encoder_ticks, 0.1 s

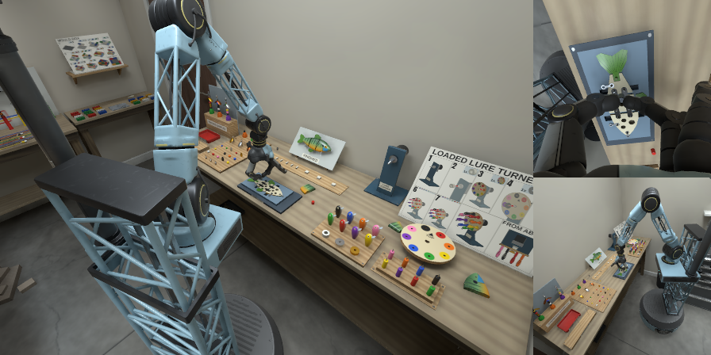R joints -24 28 -29 130 30 28 3, 544 -15 62, 0 0 -100, 84 -54 0, 4, tips 0 -15 158, 30 120 162, 0 11 160, -30 115 165. Torso joints 525. Base. Camera -332 -458 773, 73 35 -59, 40 -92 -4
1780,2368,1713,3526,2385,2371,2088,4,0,-15,158,30,120,162,0,11,160,-30,115,165,525,0,0,2048

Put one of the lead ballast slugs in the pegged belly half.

1820,2370,1729,3541,2384,2350,2034,0,0,-14,157,30,120,162,0,9,159,-30,119,162,525,0,0,2048
